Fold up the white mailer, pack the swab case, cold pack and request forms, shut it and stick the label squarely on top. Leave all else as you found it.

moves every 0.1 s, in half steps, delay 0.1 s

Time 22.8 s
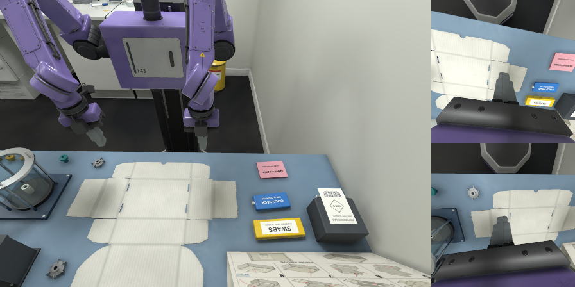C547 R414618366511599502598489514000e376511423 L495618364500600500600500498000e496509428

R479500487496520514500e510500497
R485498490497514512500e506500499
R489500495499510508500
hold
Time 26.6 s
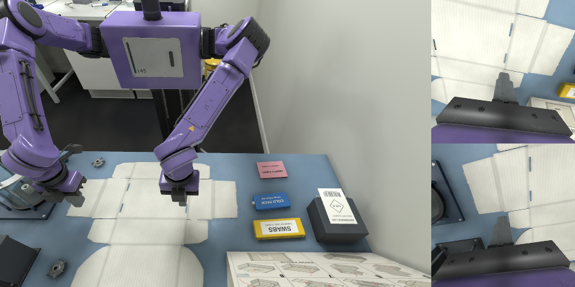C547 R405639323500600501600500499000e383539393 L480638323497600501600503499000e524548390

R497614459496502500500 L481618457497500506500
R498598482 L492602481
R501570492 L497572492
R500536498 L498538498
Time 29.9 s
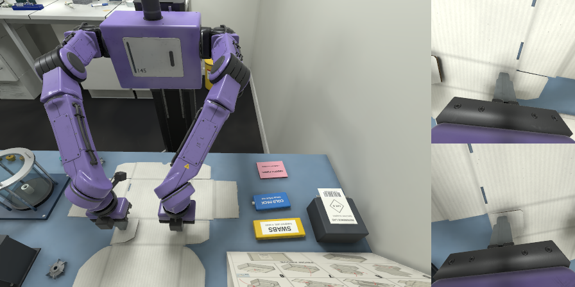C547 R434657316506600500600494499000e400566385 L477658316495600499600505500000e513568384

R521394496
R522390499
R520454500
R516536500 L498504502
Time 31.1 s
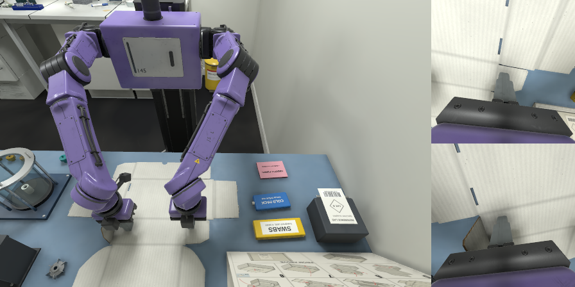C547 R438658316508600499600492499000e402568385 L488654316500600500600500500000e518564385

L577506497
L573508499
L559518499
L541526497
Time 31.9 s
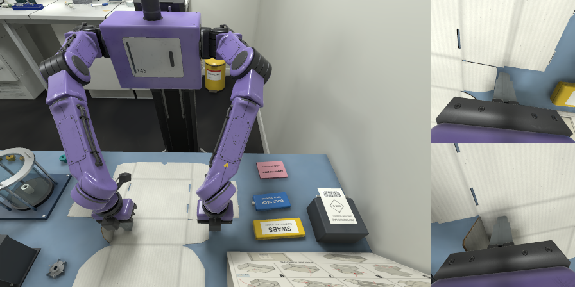C547 R438658316508600499600492499000e402568385 L504658316500600500600500500000e527565387

L472502499
L482498500
L482486500500500504500e508494503
L482470500499500508500
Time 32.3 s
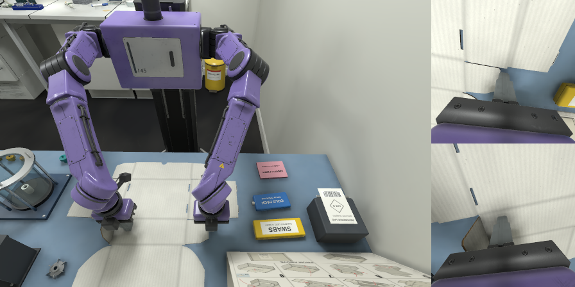C547 R438658316508600499600492499000e402568385 L502659316501600500600499500000e525565386

L478456499501500510500
L472450499501502512500
L460446497500502514500
L450446498500500514500
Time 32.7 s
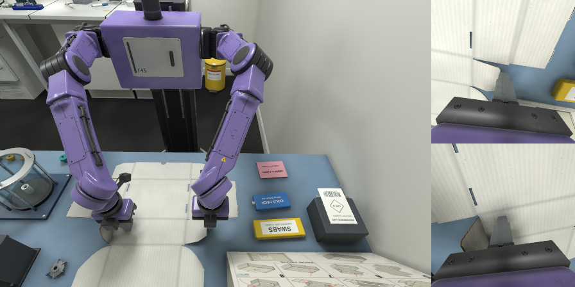C547 R438658316508600499600492499000e402568385 L500652316497600500600503500000e528562387

L436452498501500512500
L426462499
L417478500
L415496500
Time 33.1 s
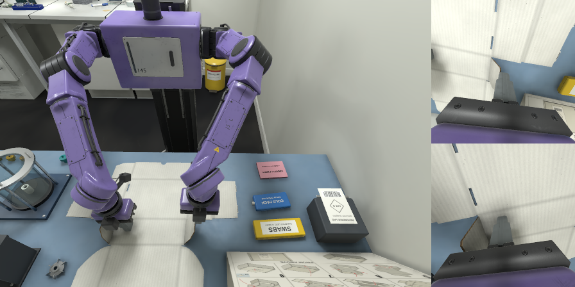C547 R438658316508600499600492499000e402568385 L491643316492600500600508500000e526558388

L417516500
L426534499
L444558499e461542487
L466578500
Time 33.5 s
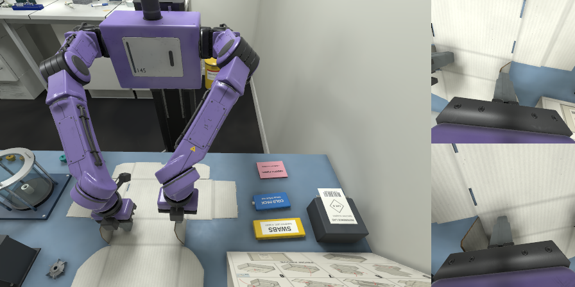C547 R438658316508600499600492499000e402568385 L477643316491600500600509500000e518558386

L490590499501500494500
L498578498499500492500
L502550498
L500520500
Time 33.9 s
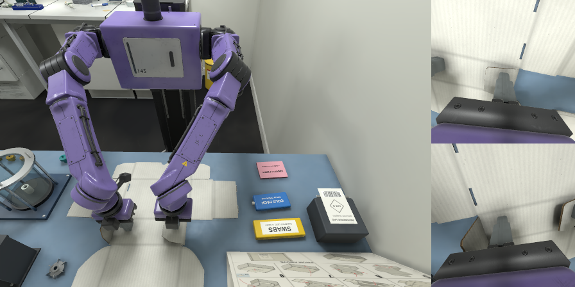C547 R438658316508600499600492499000e402568385 L475656316493600500600507500000e513567384

L500470498500500500500
L500428498
L498388498
R502502502 L502378504e522426517
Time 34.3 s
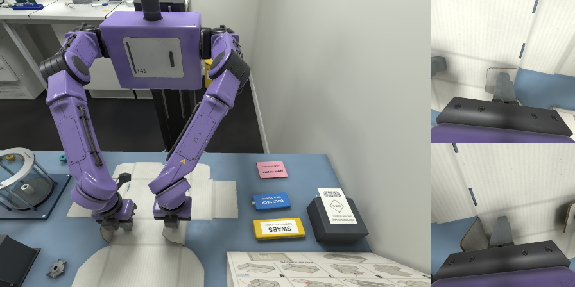C547 R438658316508600499600492499000e402568385 L475653316494600500600506500000e513565384

R500464502 L524406535500500498500e549420524
R496420502 L550444570500502496500e578414538
R488380499500500502500 L570476601e597414550
R483372508 L576490618500500496500e598424556
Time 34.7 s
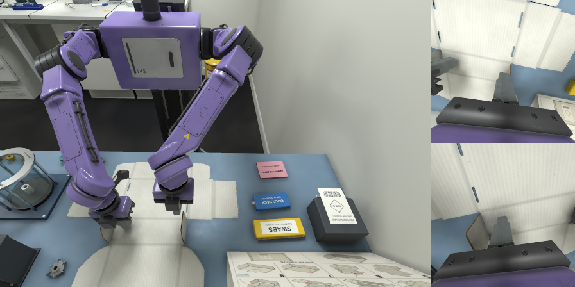C547 R438654316509600499600491499000e402564386 L477637320495600500600505500000e520552388

R480408546500500504500e469396526 L576502622
R481452588502500502500 L572512621502500496500
R483492625 L570520621
R487510639 L568526621502500496500
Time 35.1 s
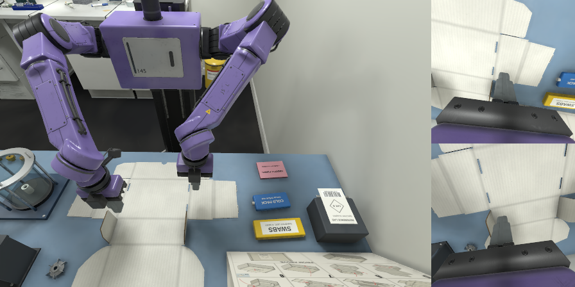C547 R435637324507600499600493499000e397547390 L491637341497600499600503499000e535540398

R489522642502500502500 L564540619
R492528634 L556552607e547486542
R493524596 L537544575502500498500e531498524
L519526541
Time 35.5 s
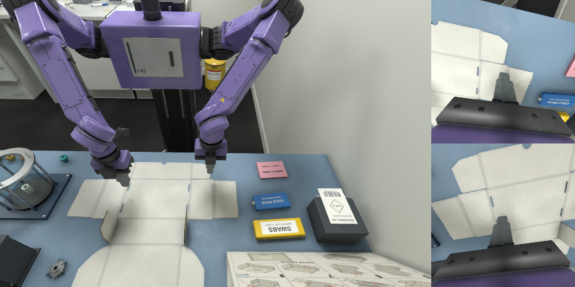C547 R433640346506600499600494499000e394532398 L501643360498600499600502500000e545535407

hold
hold
hold
L500500500
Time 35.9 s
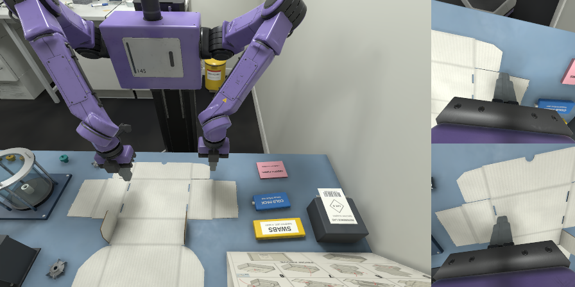C547 R433641350506600500600494499000e395529400 L503645363499600500600501499000e547535409

R501510524 L503522510
R499528562 L511560527498500498500
R495554592 L512576536e491520477
R494576604500500502500 L511558529
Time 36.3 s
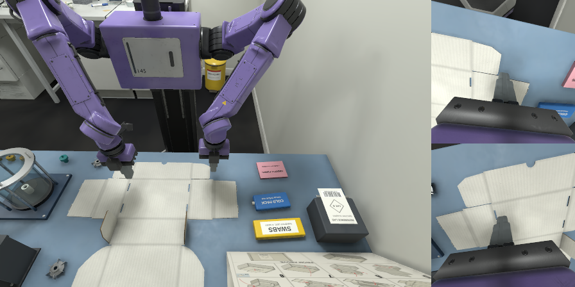C547 R433644355506600500600494499000e395528401 L503650365499600500600501500000e547536408

R494574584 L505524513500500500500
R498552552
L500500500
hold
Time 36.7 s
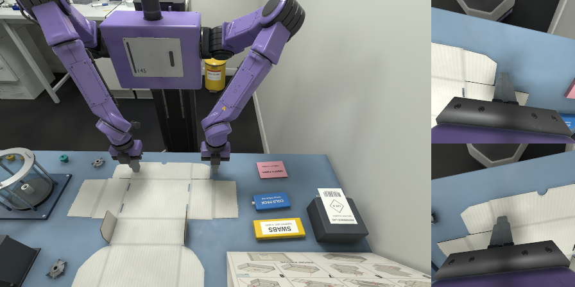C547 R432655368505600500600495499000e401528402 L505655368499600500600501499000e546538405

hold
hold
R502512500 L502510500
R502522500 L502520500
R502526500 L502524500
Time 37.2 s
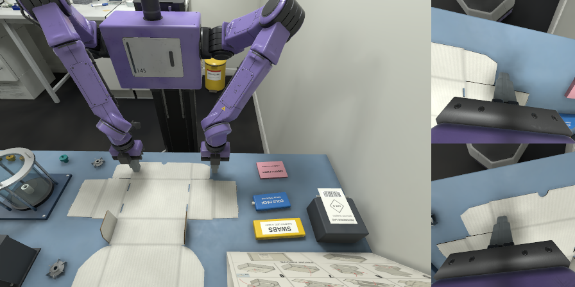C547 R432655368505600500600495499000e401529402 L504655368500600500600500499000e546538405

R500522500 L498520500
L484510498
L474502501
L472500499
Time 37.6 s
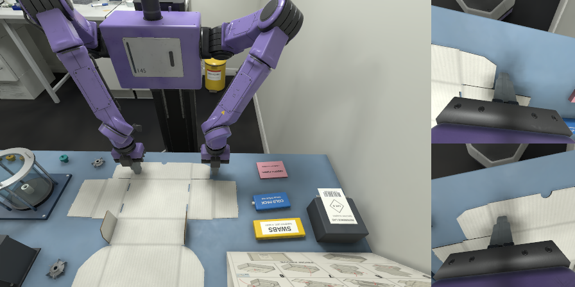C547 R432658368505600500600495499000e402531400 L504659368500600500600500500000e545539403

L482496498
L486484498500500504500
L488470499499500506500
L482456500499500510500e531490528
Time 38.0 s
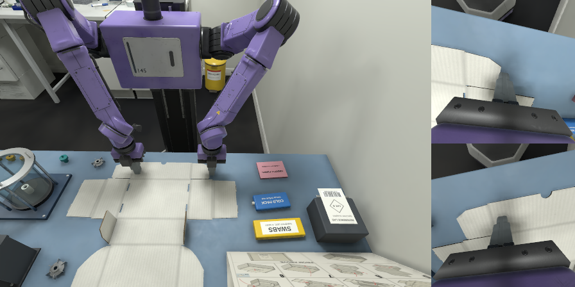C547 R432658368504600500600496499000e402531400 L502659368500600500600500500000e542539402

L476448499501500512500
L464444500500500514500
L454444498500500514500
L440450499
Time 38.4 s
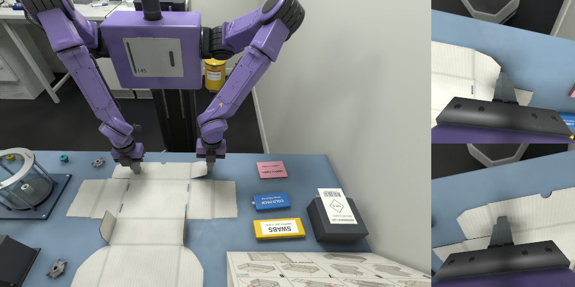C547 R432658368504600500600496499000e402531400 L500652368497600500600503500000e546537407

L428460499
L420476498e458488481
L415494500
L420514498
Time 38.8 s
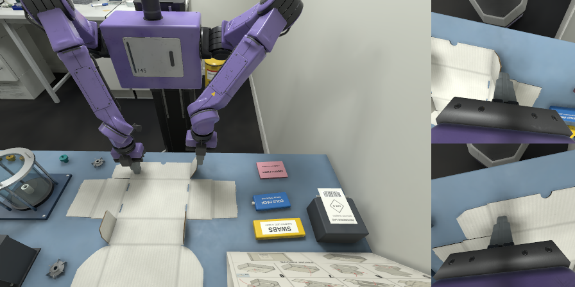C547 R432658368504600499600496499000e403531400 L489643368492600500600508500000e543533407

L428534499
L446558500
L462568499
L484574500500500498500e458534461
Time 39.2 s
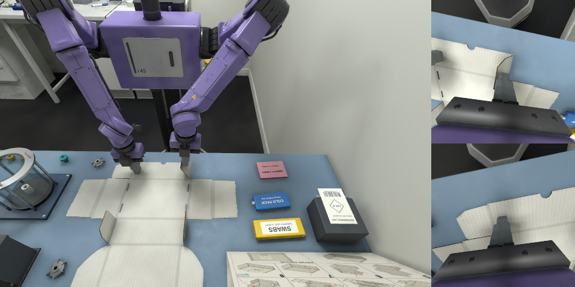C547 R432658368504600500600496499000e402531401 L477646368492600500600508500000e533534401

L498570498499500494500e464532467
L504548498e474522479
L502520498
L494470499500500502500
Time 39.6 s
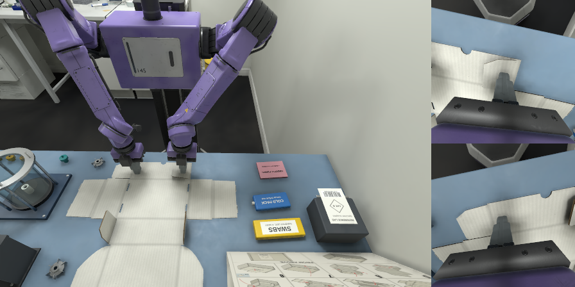C547 R432658368505600500600495499000e402531400 L475657368494600500600506500000e527539395

L486432500501500506500
L480394500e539456543
L478392499
L480456500500502502500
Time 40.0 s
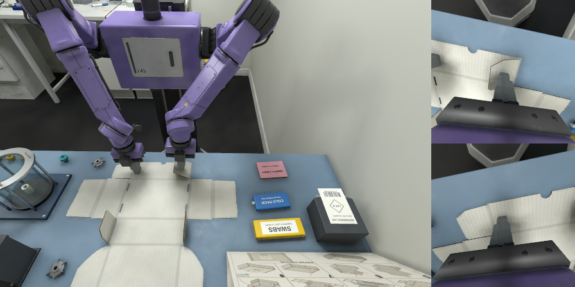C547 R432658368504600500600496499000e402531400 L474649368492600500600508500000e529535399

R502504500 L484534498
R500492500500500504500 L490592499
R494480499501500510500 L496604498e463550455
R474476501 L500580500
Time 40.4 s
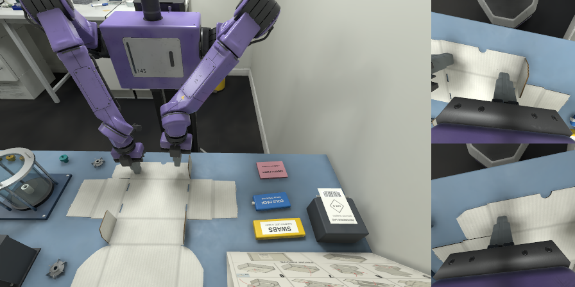C547 R432658368505600499600495499000e403531401 L471646368491600500600509499000e528535398

R451478502 L502550502
R431486504e451482502 L502524502
R423490501e446484499
R421498501e446488499
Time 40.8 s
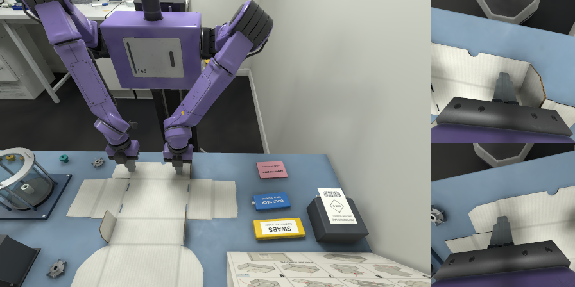C547 R426654368500600499600500499000e401527403 L471658368491600500600509499000e524540394

R424502499e452492500
R426504499e454496500
R428506499e456498499
R442516499e467506492
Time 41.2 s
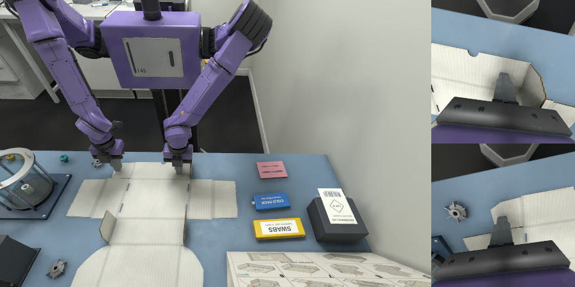C547 R413654368500600500600500499000e392526403 L471658368491600500600509499000e524540394

R458526499
R480528500
R496522498
R514512500
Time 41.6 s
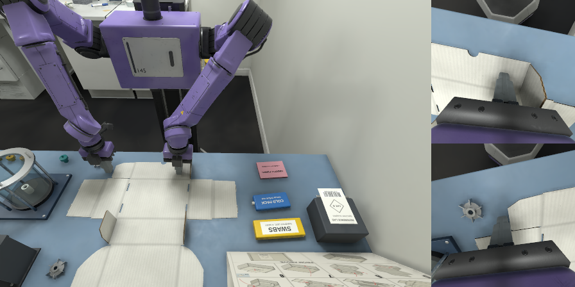C547 R405657368500600500600500499000e387527401 L471658368492600500600508499000e524540394

R526504499
R526500499
R518496498
R516484498500500496500
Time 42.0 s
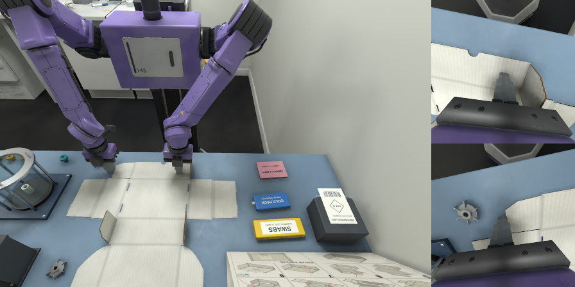C547 R407659368499600500600501499000e390528400 L471658368492600500600508499000e524540394

R516470498499500492500
R522456499499500490500
R529448497499500488500
R538446499500500486500
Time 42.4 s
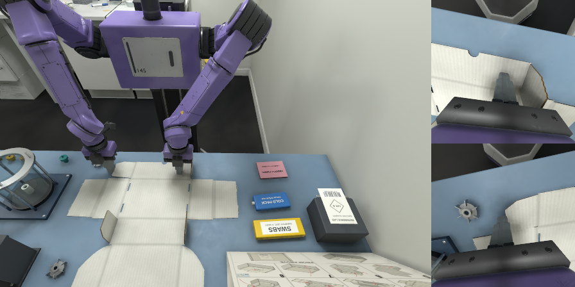C547 R408655369501600500600499499000e388526402 L471658368493600500600507499000e524540394

R551446498500500486500
R563454497499500488500
R573462497
R581480498
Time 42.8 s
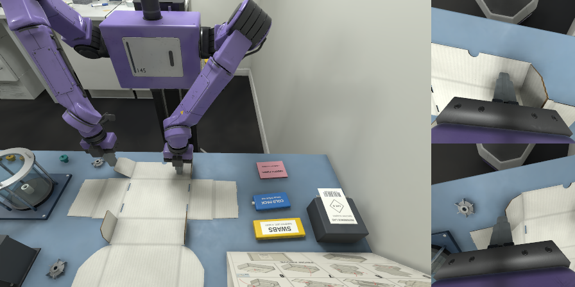C547 R414645369507600500600493499000e384521407 L471658368493600500600507499000e524540394

R585496496
R583514498
R575534497
R557556497
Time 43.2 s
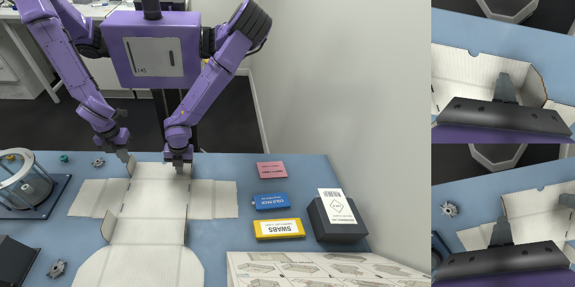C547 R427642368508600500600492499000e391521408 L471658368492600499600508499000e524540394

R536568498
R516574500500498502500
R502570500499498506500
R496548500
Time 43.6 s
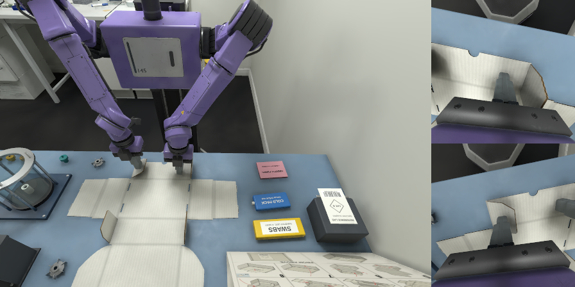C547 R435652368508600500600492499000e399527402 L471658368492600500600508499000e524540394

R496520500
R500470498e484480512
R500428498500500498500
R502388498
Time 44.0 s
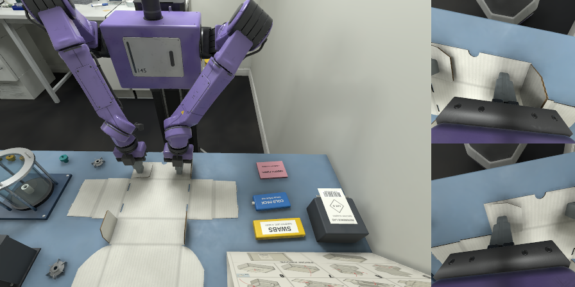C547 R435657368506600500600494500000e403530401 L471658368492600500600508499000e524540394

R498378504498500502528 L496500500
R485410522493500505500 L500464500
R468452545485502508540 L504420500e538462535
R456484565481502510527 L512382499500500500500e552444553
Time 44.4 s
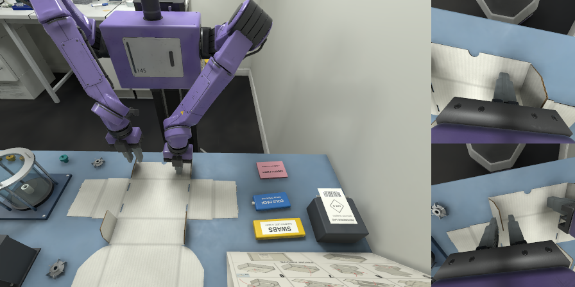C547 R434639369506600498600494500028e396519410 L471658368492600500600508499000e524540394

R455496571479502510500 L520370502500502496525e553444559
R467498554483500508500 L528386503499514492500e546454554
L534408502499528490540
R491502507 L536426500499540488525
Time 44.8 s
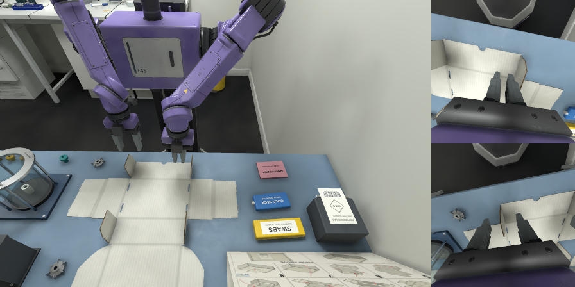C547 R428637379500599487600499499055e401512423 L474638368493600499600507497025e532531403

L536438500499542488500
L526456501501532490500
hold
L506492503500506498500
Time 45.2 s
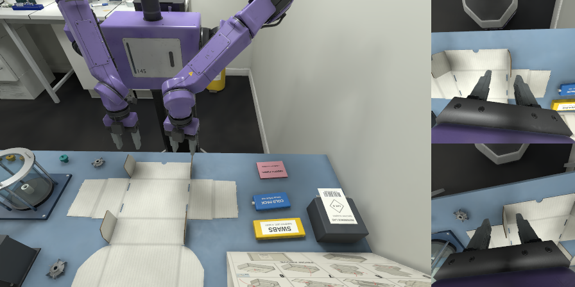C547 R427637380500599485600500499055e402511425 L479627368499600500597501476050e538528409

hold
hold
L500500500
Re487500490
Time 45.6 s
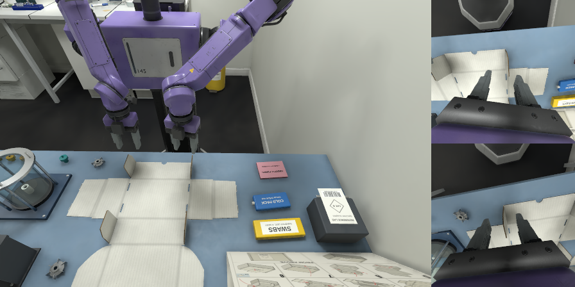C547 R427637380500599486600500499055e402511425 L480626368500600500596500473050e539527410

Re468502480
Re448506468
R500500500e432512462
Re423518456
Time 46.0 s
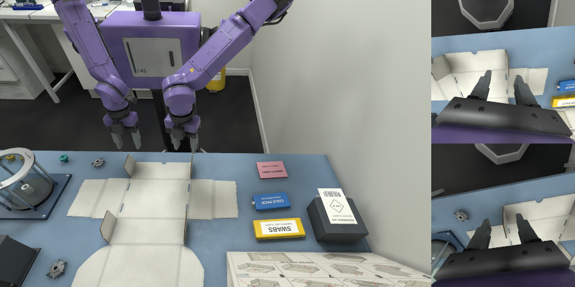C547 R427637380500599486600500499055e398511422 L480626368500600500596500473050e539527410

Re415524454
Re407534449
Re400546446
Re394560445
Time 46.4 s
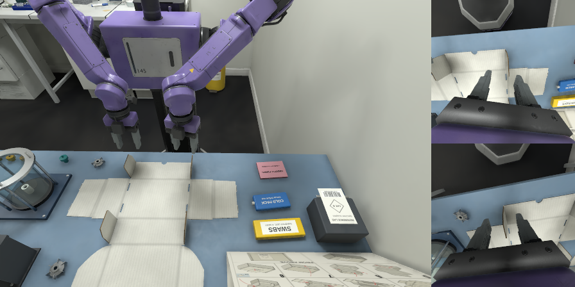C547 R427637380500599486600500500055e385515415 L480626368500600500596500474050e539527410

Re392574445
Re394588447
R500504496496500500500e407592453 L500500500500504500500
R500518482478502499500e454564464 L497498496500524500500
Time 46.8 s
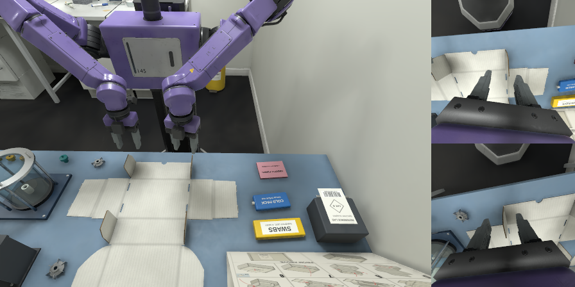C547 R427637380500599486600500500055e368526406 L480626368500600500596500474050e539527410

R502536468458502501500e512530471 L493496493500548500500
R505548458441502501500e560508471 L491494489500568500500
R509554457437500501500e571522460 L491496489500576500500
R510568451454500498500e558548451 L491496489500578500500
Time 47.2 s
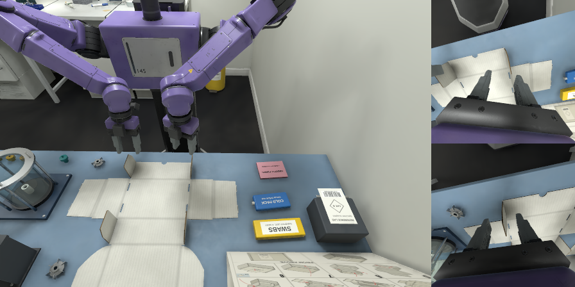C547 R426641376499595468600501498055e365534400 L479626367500600500589500454050e540530408

R506580450e538568448 L489496489500576500500
R501566460490500499500 L488494486500576500500
L488494486500576500500e510530483
R499514494 L489494489500576500500e508530483
